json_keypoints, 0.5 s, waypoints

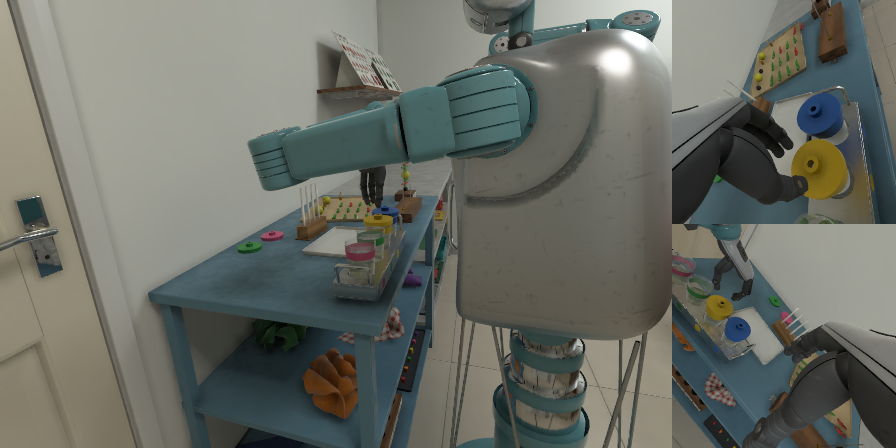R 301 -343 331, 0 0 -100, 87 50 0, 96, tips 15 -12 123, 21 106 124, 4 106 125. L 416 -57 168, -2 -1 -100, -80 60 1, 35, tips 15 -22 124, 21 -71 125, 5 -72 126. Base. Camera -77 712 378, 61 -74 -28, -79 -61 -7
{"right": {"points": [300.5, -342.6, 450.8, 250.4, -371.8, 330.8, 350.8, -313.7, 330.8], "thumb": [15.0, -12.0, 123.1], "index": [21.2, 105.6, 124.2], "middle": [4.1, 106.3, 125.3]}, "left": {"points": [418.7, -56.3, 287.8, 394.2, -40.9, 168.2, 438.3, -73.7, 167.5], "thumb": [14.7, -21.6, 124.3], "index": [21.2, -71.4, 125.1], "middle": [4.6, -71.8, 125.6]}, "base": [0.0, 0.0, 0.000]}

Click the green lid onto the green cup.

{"right": {"points": [300.9, -342.5, 450.4, 250.7, -371.4, 330.4, 351.4, -313.8, 330.4]}, "left": {"points": [419.1, -55.6, 287.2, 394.6, -40.3, 167.6, 438.7, -73.1, 166.9], "thumb": [14.9, -21.7, 124.3], "index": [21.1, -71.0, 125.9], "middle": [4.5, -71.1, 124.7]}, "base": [2.9, -15.0, 0.224]}
